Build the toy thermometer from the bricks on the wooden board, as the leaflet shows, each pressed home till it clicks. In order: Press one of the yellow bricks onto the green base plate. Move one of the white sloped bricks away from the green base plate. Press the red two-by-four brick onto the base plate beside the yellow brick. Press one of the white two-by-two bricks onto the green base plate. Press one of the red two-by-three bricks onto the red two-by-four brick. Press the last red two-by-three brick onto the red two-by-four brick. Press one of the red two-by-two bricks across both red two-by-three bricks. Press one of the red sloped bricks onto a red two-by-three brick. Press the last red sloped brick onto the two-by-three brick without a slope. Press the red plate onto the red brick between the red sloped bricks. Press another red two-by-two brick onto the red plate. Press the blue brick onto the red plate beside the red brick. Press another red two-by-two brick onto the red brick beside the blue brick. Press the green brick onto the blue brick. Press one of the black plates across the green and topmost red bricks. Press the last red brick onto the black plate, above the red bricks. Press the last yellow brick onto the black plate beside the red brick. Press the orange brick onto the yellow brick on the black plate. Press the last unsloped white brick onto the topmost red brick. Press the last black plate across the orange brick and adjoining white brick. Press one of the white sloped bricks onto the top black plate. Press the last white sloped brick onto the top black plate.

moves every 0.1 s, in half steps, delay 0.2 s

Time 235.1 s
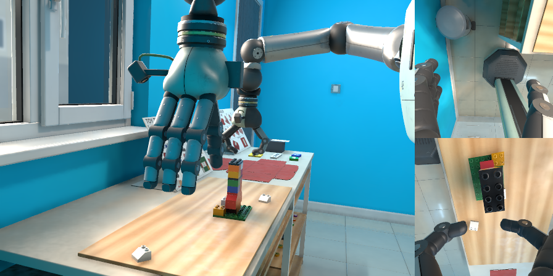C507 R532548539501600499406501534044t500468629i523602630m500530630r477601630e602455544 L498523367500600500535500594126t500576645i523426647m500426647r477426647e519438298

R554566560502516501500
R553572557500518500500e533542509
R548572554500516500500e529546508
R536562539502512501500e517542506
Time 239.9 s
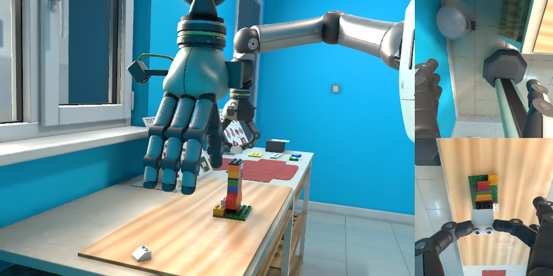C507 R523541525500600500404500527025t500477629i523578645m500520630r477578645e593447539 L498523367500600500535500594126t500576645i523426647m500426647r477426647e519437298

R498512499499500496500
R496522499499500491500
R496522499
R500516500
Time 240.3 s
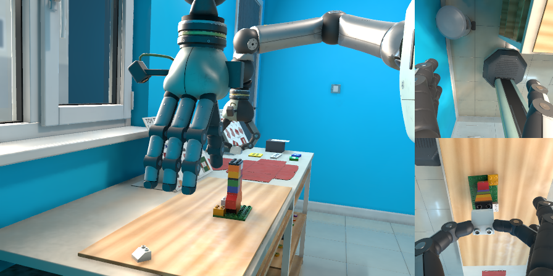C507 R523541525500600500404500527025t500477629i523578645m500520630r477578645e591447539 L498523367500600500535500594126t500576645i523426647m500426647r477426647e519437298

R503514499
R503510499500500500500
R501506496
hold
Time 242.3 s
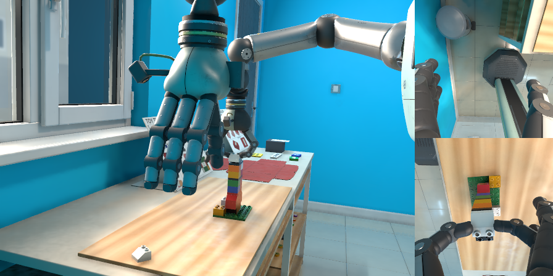C507 R522548525504600500404504527026t500476627i523578645m500520629r477578645e587451538 L498523367500600500535500594126t500576645i523426647m500426647r477426647e519437298

hold
hold
hold
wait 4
R506500502
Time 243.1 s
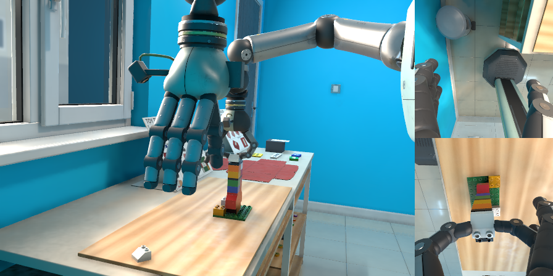C507 R522549525504600500404504527025t500476627i523578645m500519629r477578645e587451538 L498523367500600500535500594126t500576645i523426647m500426647r477426647e519437298

R506490500
R503490497
R500490494
R499496497
R499498504e491494495
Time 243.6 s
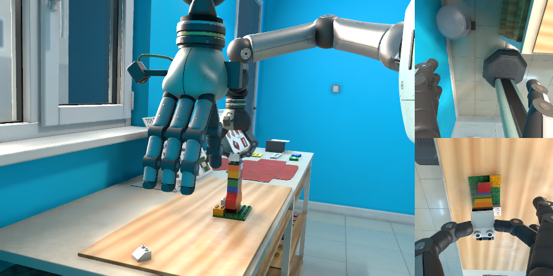C507 R522548525504600500404504527025t500477628i523578645m500520630r477578645e588450538 L497523367500600500535500594126t500576645i523426647m500426647r477426647e519438298

R504500508
R508500507
R513500500
R509498492
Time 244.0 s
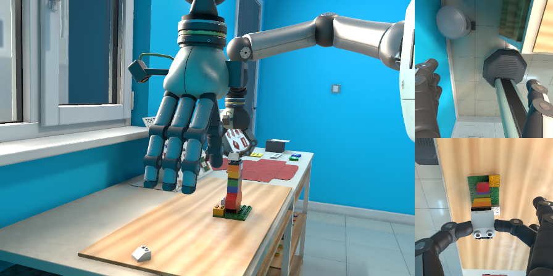C507 R522547525504600500404504527025t500477628i523578645m500520630r477578645e587449538 L498523367500600500535500594126t500576645i523426647m500426647r477426647e519437298

R501500490
R496502494
R496512499
R501520504
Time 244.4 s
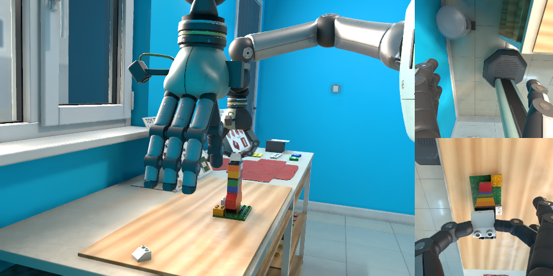C507 R523548525504600500404504527025t500477628i523578645m500520630r477578645e588450538 L498523367500600500535500594126t500576645i523426647m500426647r477426647e519437298

R505518504
hold
hold
hold
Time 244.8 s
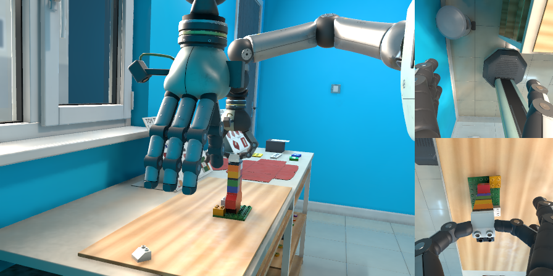C507 R522549525504600500404503527026t500477627i523578645m500520630r477578645e587450538 L498523367500600500535500594126t500576645i523426647m500426647r477426647e519437298

hold
hold
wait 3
R505514504
hold
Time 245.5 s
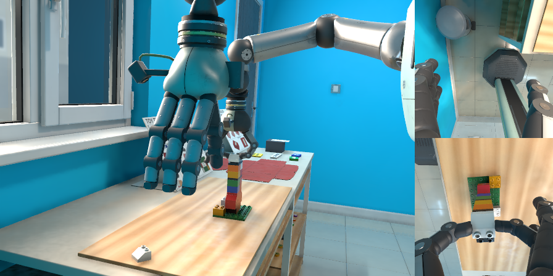C507 R522549525504600500404503527025t500477627i523578645m500520629r477578645e587450538 L498523367500600500535500594126t500576645i523426647m500426647r477426647e519437298

R505510504
R505502504
R505492504
R506484502
R503472499
R501460496
R501462496
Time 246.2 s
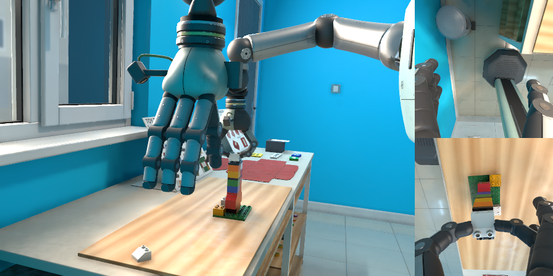C507 R522547526504600500404504527025t500477628i523578645m500520630r477578645e588450538 L497523367500600500535500594126t500576645i523426647m500426647r477426647e519437298

R501480498
hold
R502500501
hold
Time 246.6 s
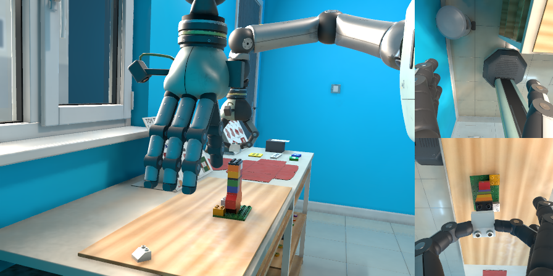C507 R522541525504600500404504527025t500477628i523578645m500520630r477578645e589447538 L498523367500600500535500594126t500576645i523426647m500426647r477426647e519437298

hold
R503514499500502500500e494502498
R503530499501504503500e494510500
R501530498e494512500
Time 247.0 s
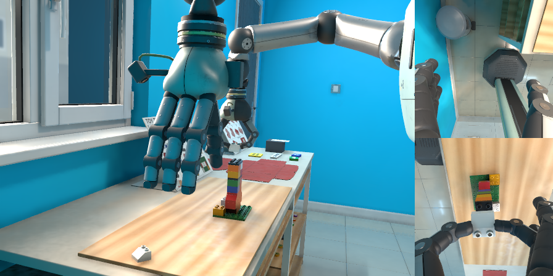C507 R522541525504600500404504527025t500477628i523578645m500520630r477578645e589447538 L498523367500600500535500594126t500576645i523426647m500426647r477426647e519437298

R503522499
R503514499
R503510499
R501506496
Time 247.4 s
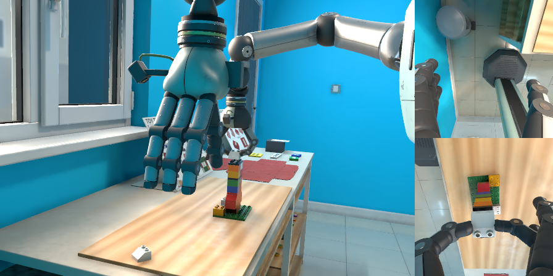C507 R522546525504600500404503528025t500477628i523578645m500520630r477578645e588449538 L498523367500600500535500594126t500576645i523426647m500426647r477426647e519438298

R499502496
R498500499
R499500504
R503502505
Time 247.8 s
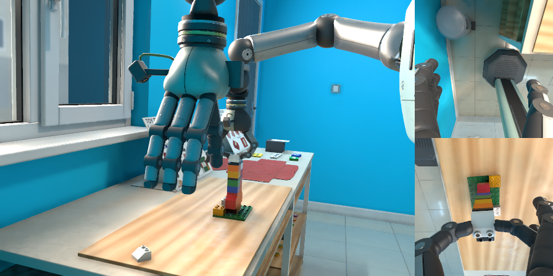C507 R522549525503600500404503528025t500477628i523578645m500520630r477578645e588450538 L498523367500600500535500594126t500576645i523426647m500426647r477426647e519438298

R507502504
R508502501
R507502498
R501502496
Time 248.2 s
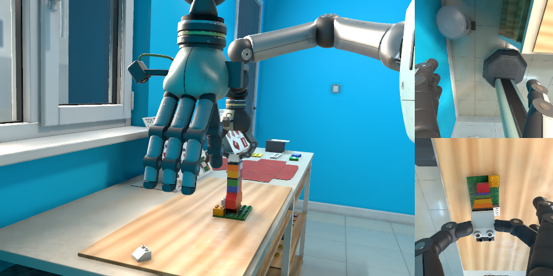C507 R522548525503600500404503528025t500477628i523578645m500520630r477578645e588450538 L498523367500600500535500594126t500576645i523426647m500426647r477426647e519438298

R499504497
R501514498
R502524501
R501522503
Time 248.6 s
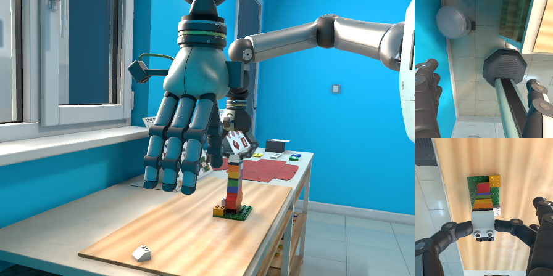C507 R522549525503600500404503528025t500477628i523578645m500520630r477578645e588450538 L498523367500600500535500594126t500576645i523426647m500426647r477426647e519438298

hold
hold
hold
R502506501t500510496m500483492
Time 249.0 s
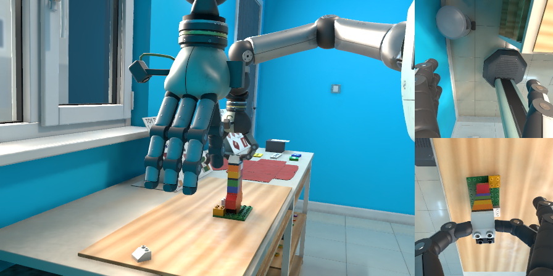C507 R522550525503600500404503528025t500476627i523578645m500520629r477578645e588451538 L498523367500600500535500594126t500576645i523426647m500426647r477426647e519438298

R504498501t500501500m500499501
R502498501t500499500
Rm500501500
Rt500499500
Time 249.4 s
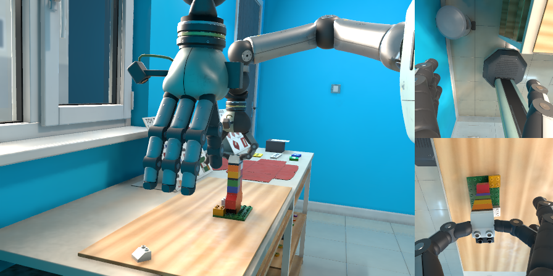C507 R522550525503600500404503528027t500476627i523578645m500520630r477578645e588451538 L497523367500600500535500594126t500576645i523426647m500426647r477426647e519438298

R504498499m500501500
R503494499t500495500i500502499m500505500r500502499
R502486501t500491502i500513493m500510500r500512494
R503478499i500514492m500510500r500514492
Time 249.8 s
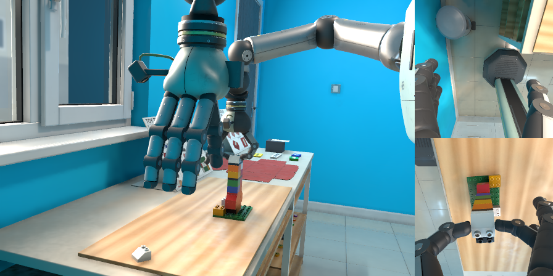C507 R522549525503600500404503528030t500474627i523578645m500522630r477578645e588451539 L498523367500600500535500594126t500576645i523426647m500426647r477426647e519438298

R501470496500498500500t500496501i500514492m500506500r500514492
R493468483500492500500t500500501i500513491m500501500r500513491
R482468467500484500500t500501500i500511492r500511492e473476480
R468482443501470498500i500508493r500508493e451478469
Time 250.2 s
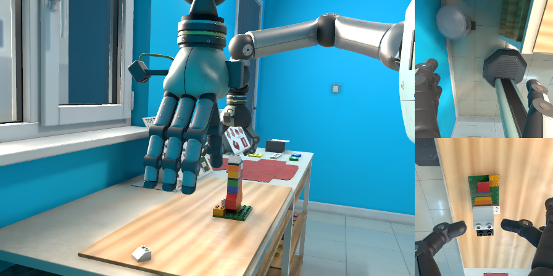C507 R522544525503600500404503527046t500467629i523593637m500531630r477592637e589449538 L498523367500600500535500594126t500576645i523426647m500426647r477426647e519438298

R456496424501456498500r500505496e435486462
R449508413500440500500e427494455
R449514413500430500500e426494448
R450518416500428500500i500502498e426496442
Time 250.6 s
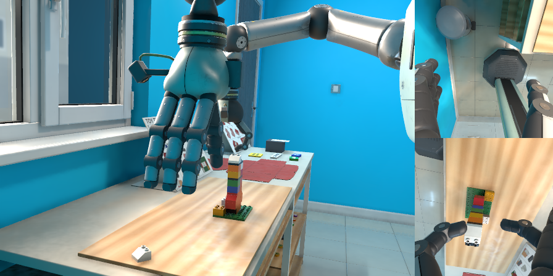C507 R514542511504600501400504500045t500468629i523599632m500530630r477602630e580445533 L498523367500600500535500594126t500576645i523426647m500426647r477426647e519437298

R452522417498428499500e431500441
R452526417498426499500e432506438
R453528419497426501500i500502498e437508435
R452530421497426501500
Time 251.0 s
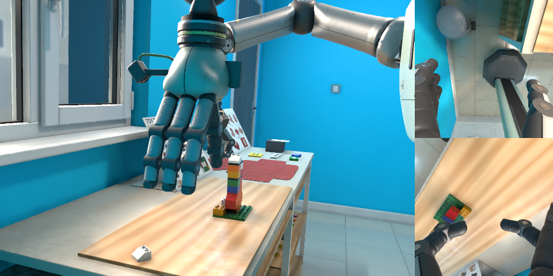C507 R502547492504600502415504447044t500468629i523598634m500530630r477603629e564444521 L498523367500600500535500594126t500576645i523426647m500426647r477426647e519437298

R452530421499426502500
R454530422499428502500
R454534422497426501500
R452538421497426501500e452536423
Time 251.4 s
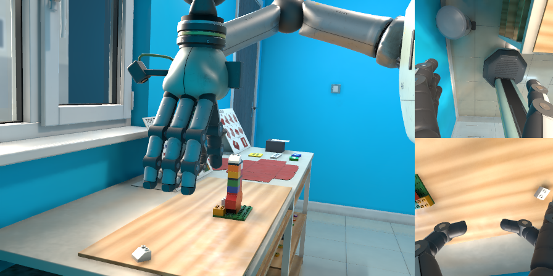C507 R491554475502600503456503410044t500468629i523596635m500530630r477603629e551446506 L497523367500600500535500594126t500576645i523426647m500426647r477426647e519438298

R454540424499428502500e456542422
R456542424499426502500e461550422
R456544429499428502500e467556422
R459548434497438501500e473568424
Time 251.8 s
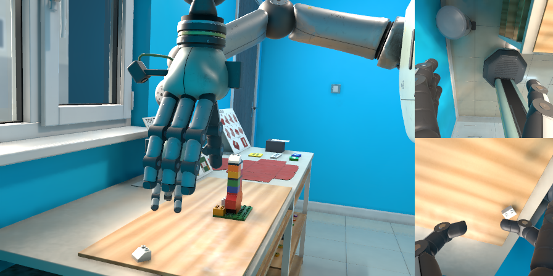C507 R481563457501600502512502401044t500468629i523596635m500530630r477603629e541452489 L497523367500600500535500594126t500576645i523426647m500426647r477426647e519437298

R464550442497448501500e479578430
R478546459499464502500e487572445
R490536478499480502500e493550464
R498520493499490502500e497528482
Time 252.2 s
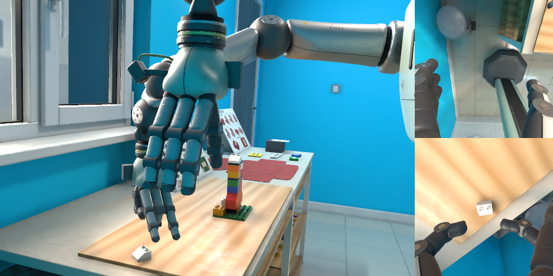C507 R472572444501600500551500414044t500468629i523596635m500530630r477603629e535467472 L497523367500600500535500594126t500576645i523426647m500426647r477426647e519437298

hold
hold
hold
hold
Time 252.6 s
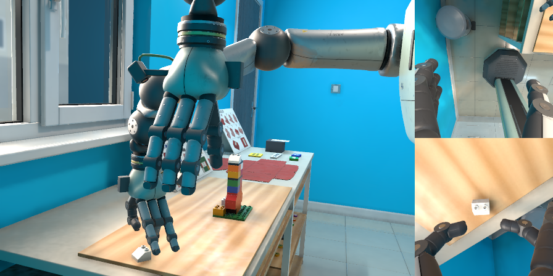C507 R471578441500600500559500419044t500468629i523596635m500530630r477603629e534473468 L498523367500600500535500594126t500576645i523426647m500426647r477426647e519438298

hold
R503498503
hold
R505498504
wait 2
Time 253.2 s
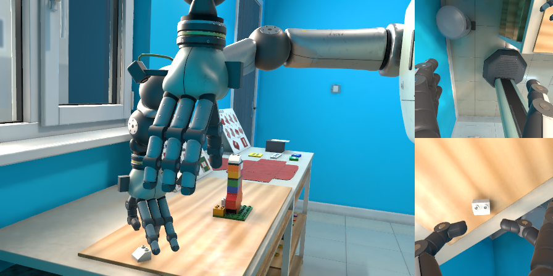C507 R471578441500600500559500419044t500468629i523596635m500530630r477603629e534473468 L497523367500600500535500594126t500576645i523426647m500426647r477426647e519438298

hold
R502520507
R501542511t500504500i500507494m500499500e501546485
R501544509t500507500m500495500e501548484
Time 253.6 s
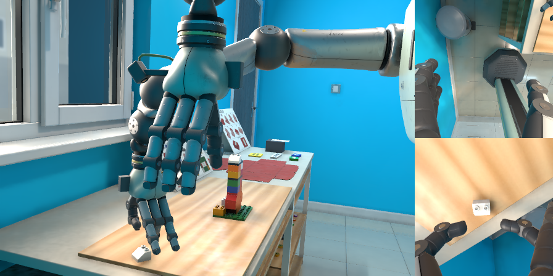C507 R471578441500600500559500419044t500468629i523596635m500530630r477603629e534473469 L498523367500600500535500594126t500576645i523426647m500426647r477426647e519438298

R503534505e501536484
R504522501m500495500
R504514499t500503500m500495500
Rt500502500m500495500
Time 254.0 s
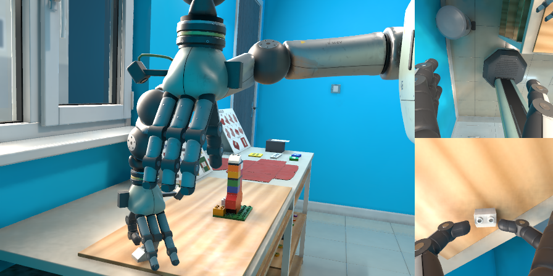C507 R470587443500600500558500419037t500472629i523600631m500527630r477603629e534481467 L497523367500600500535500594126t500576645i523426647m500426647r477426647e519438298

R504500501t500502500m500495500
Rt500503500m500495501
Rt500499500m500499500
Rt500506496i500499500m500488494r500498501
Rt500514492i500497503m500477486r500495504
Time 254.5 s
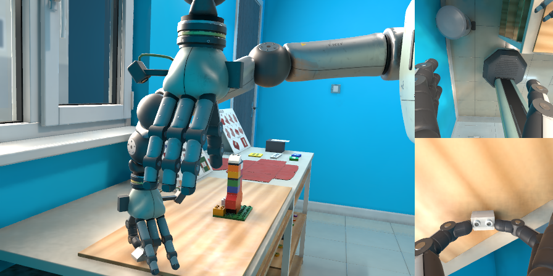C507 R470589443500600500559500419028t500475629i523601630m500521631r477603629e535483466 L498523367500600500535500594126t500576645i523426647m500426647r477426647e519438298

Rt500519489i500494505m500471480r500494505
Ri500494505r500494505
R506494502t500520489i500493505m500471481r500494505
R506488502i500494504r500494505
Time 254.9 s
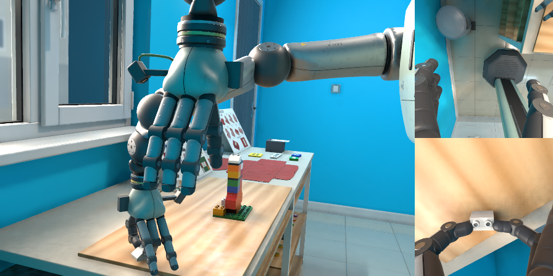C507 R470589443500600500559500419026t500476628i523598633m500519629r477599632e535483466 L497523367500600500535500594126t500576645i523426647m500426647r477426647e519438298

R504478501i500496503r500493505
R504470501t500520488i500495503r500494504
R511458512500508500500
R520446528500516500500i500497502m500470480r500497502
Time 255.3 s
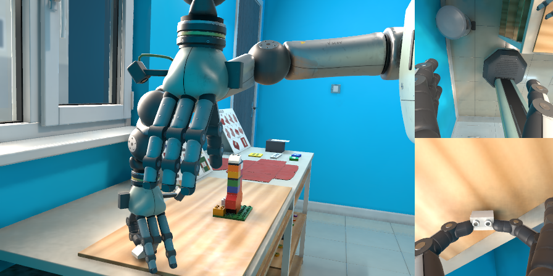C507 R471586443500600500559500419025t500477629i523590639m500519630r477592638e534481467 L497523367500600500535500594126t500576645i523426647m500426647r477426647e519438298

R534438549500530500500i500497502r500497502
R545436568500544500500
R551436576498558499500i500499500m500470479r500499501
R552440578498568499500e537460592
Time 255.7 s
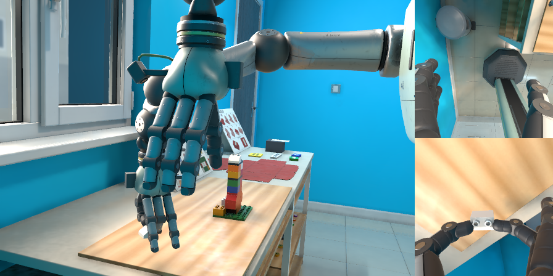C507 R474575449500600500548501412025t500477629i523587641m500519630r477587641e536473479 L497523367500600500535500594126t500576645i523426647m500426647r477426647e519438298

R553442583498574499500e542452583
R551446580498572499500i500497501r500502498e545454574
R553448583498574499500i500495502e550460571
R555452583499572497500e551458561
